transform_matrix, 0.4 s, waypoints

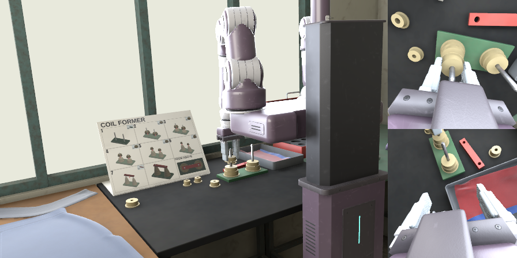R 338 -165 148, 6 68 -73, 99 -11 -2, 93. L 337 89 91, 0 0 -100, 9 -100 0, 41. Base. Camera -832 747 460, 90 -39 -18, -41 -91 -7
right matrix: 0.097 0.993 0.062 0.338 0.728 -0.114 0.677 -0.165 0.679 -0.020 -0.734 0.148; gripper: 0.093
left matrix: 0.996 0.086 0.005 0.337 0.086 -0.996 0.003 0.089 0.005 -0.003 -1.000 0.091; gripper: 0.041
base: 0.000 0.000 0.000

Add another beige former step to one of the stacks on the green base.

right matrix: 0.097 0.993 0.062 0.338 0.728 -0.114 0.676 -0.165 0.679 -0.020 -0.734 0.148
left matrix: 0.996 0.086 0.008 0.337 0.086 -0.996 0.002 0.089 0.009 -0.002 -1.000 0.081; gripper: 0.031
